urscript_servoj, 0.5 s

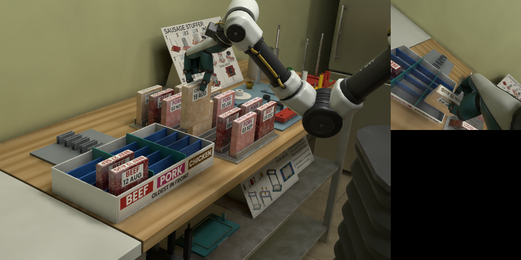R joints 27 22 111 4 -105 28, 495 -377 252, 0 0 -100, 87 -50 0, 8, tips 16 31 125, 16 63 125, 7 45 63, -10 42 56, -22 42 51. Torso joints 448. Base. Camera 408 845 638, 6 -92 -39, -99 -9 6
servoj([0.4697, 0.3877, 1.9421, 0.0782, -1.8363, 0.4880])
rq_move(235)
set_thumb([0.016, 0.031, 0.125])
set_index([0.016, 0.063, 0.125])
set_middle([0.007, 0.045, 0.063])
set_ring([-0.010, 0.042, 0.056])
set_little([-0.022, 0.042, 0.051])
set_torso([0.448])
set_base([0.000, 0.000, 0.0000])

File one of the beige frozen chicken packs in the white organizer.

servoj([0.3647, 0.3675, 1.9032, 0.0468, -1.7026, 0.5151])
rq_move(255)
set_thumb([0.016, 0.046, 0.120])
set_index([0.017, 0.050, 0.121])
set_middle([0.007, 0.044, 0.064])
set_ring([-0.010, 0.042, 0.057])
set_base([0.000, 0.000, 0.0001])
